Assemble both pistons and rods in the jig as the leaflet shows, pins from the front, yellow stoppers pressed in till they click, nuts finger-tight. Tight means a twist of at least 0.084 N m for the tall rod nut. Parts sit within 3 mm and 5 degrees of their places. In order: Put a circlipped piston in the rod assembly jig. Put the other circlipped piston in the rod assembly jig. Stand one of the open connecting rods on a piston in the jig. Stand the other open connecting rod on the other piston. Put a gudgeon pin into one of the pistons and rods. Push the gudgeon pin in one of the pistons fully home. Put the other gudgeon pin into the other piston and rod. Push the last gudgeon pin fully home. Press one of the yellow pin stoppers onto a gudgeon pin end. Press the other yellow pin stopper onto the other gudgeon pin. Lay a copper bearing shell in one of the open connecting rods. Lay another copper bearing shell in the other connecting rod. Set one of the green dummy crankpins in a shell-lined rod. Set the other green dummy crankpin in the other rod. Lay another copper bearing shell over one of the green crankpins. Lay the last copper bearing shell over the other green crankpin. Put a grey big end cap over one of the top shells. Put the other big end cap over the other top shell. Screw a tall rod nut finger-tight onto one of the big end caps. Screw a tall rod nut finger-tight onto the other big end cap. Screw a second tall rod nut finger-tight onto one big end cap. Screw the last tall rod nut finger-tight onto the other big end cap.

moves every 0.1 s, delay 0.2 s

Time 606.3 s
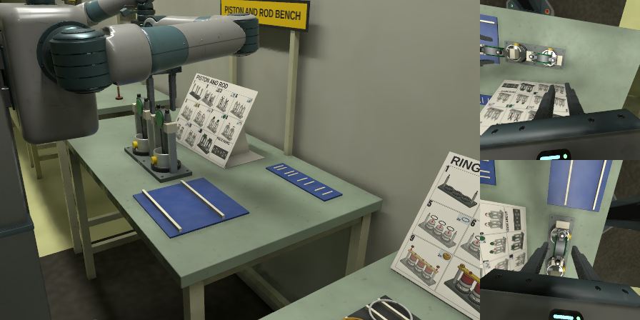C522 R433596590500600500415500447061e495527531 L412572651500600500424500566026e333532663

R545478446e539486444
R551483439
R554486435
R555488433
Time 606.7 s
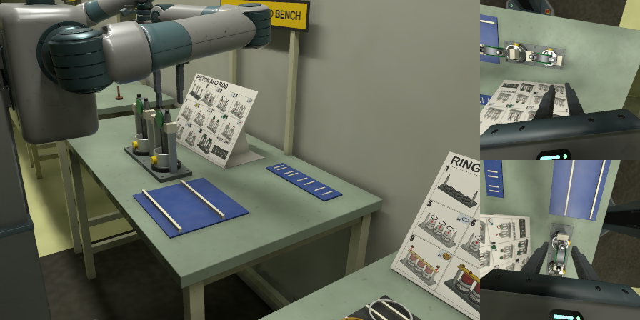C522 R442588580500600500415500447061e503521520 L412572651500600500425500566026e333532663

R556489433
R556490433
R556490433
R556490432
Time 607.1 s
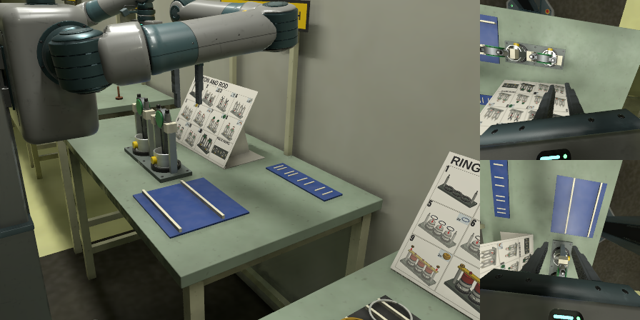C522 R462583558500600501415500447061e518520490 L412572651500600500424500566026e333532663

R556489432e512501410
R556489432e506502410
R555489433e500501411
R555490433
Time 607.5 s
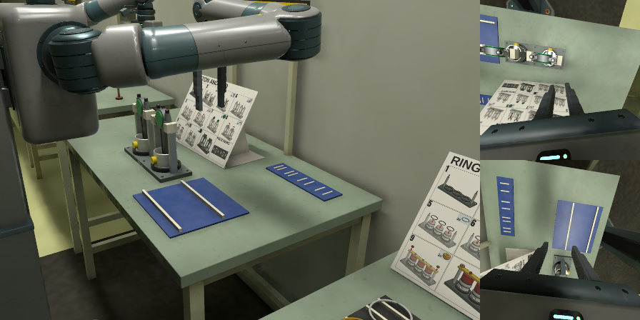C522 R479580539500600501415500447061e524521462 L412572651500600500424500566026e333532663

R556490433
R556490433
R555490434
R552490436
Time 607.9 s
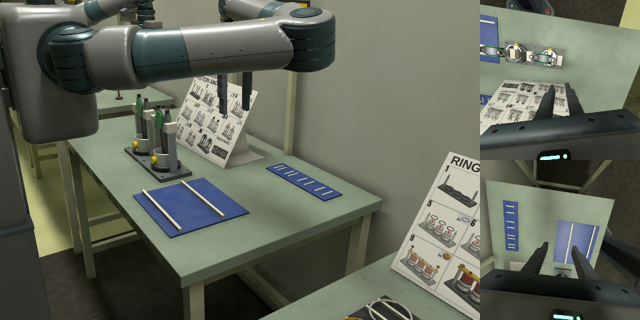C522 R497577519499600501415500447061e522522435 L412572651500600500424500566026e332532663

R548490441e479502442
R544491447
R538492454
R532494461
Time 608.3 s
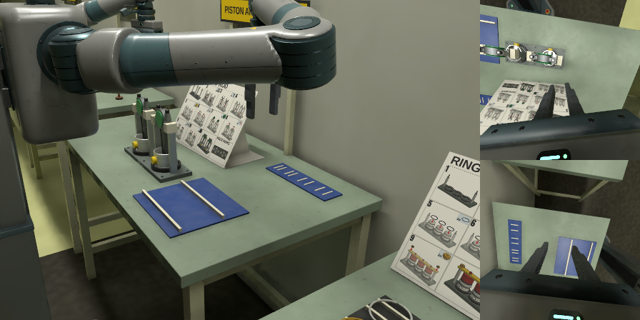C522 R513575500499600501415499447061e516524415 L412572651500600500424500566026e333532663

R526495468
R521496475
R514496482
R508497489
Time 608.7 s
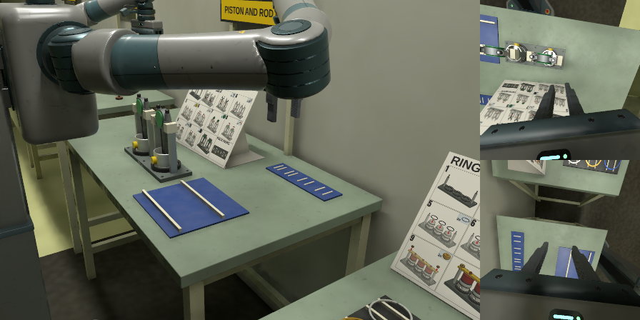C522 R523573490499600500415499447061e513525407 L412572651500600500424500566026e333532663

hold
hold
hold
hold
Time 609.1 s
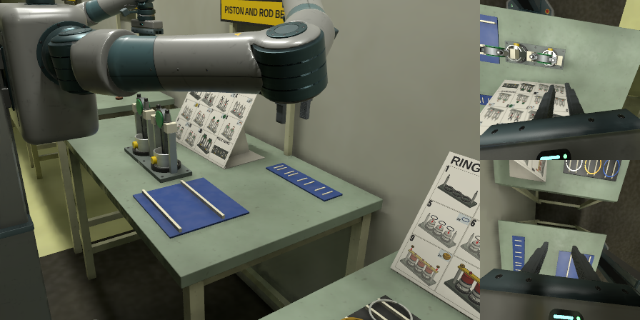C522 R527572486499600500415500447061e511525404 L412572651500600500424500566026e333532663

hold
hold
R498500501
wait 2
R499499500
hold
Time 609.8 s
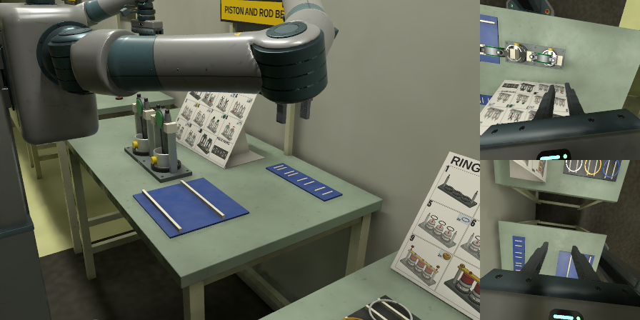C522 R527572486500600500415500447061e511525405 L412572651500600500424500566026e333532663

hold
R499499499500500500539 L499499499500500500540
L499499499500500500540
L499499499500500500540
L499499499500500500534
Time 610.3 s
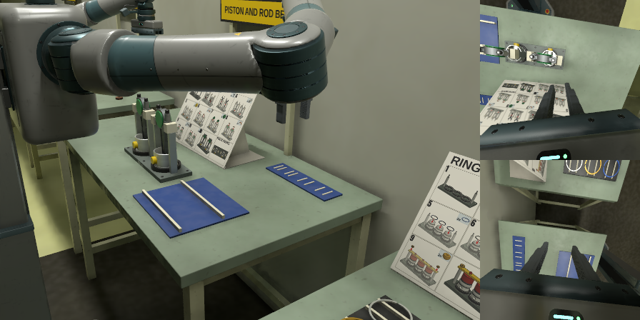C522 R527572486500600500415500447087e511525405 L412572651500600500424500566053e333532663

hold
hold
hold
hold
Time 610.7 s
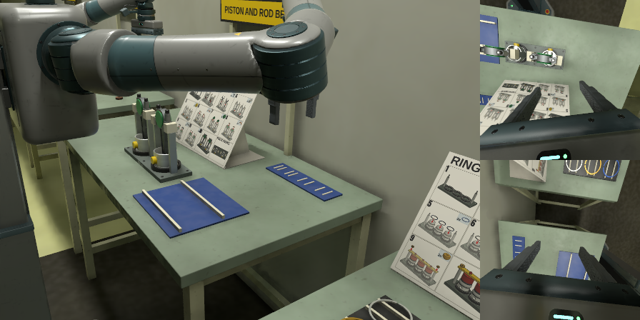C522 R527572486500600500415500447100e511525405 L412572651500600500424500566100e333532663

hold
hold
hold
L498499499
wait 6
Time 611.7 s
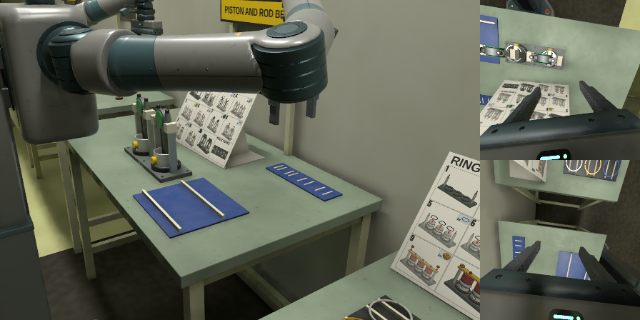C522 R527572486500600500415500447100e511525405 L412572651500600500424500566100e332532663

hold
hold
hold
hold
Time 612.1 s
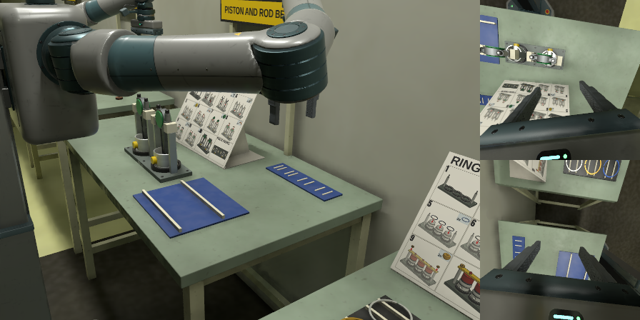C522 R527572486500600500415500447100e511525405 L412572651500600500424500566100e332532663

done
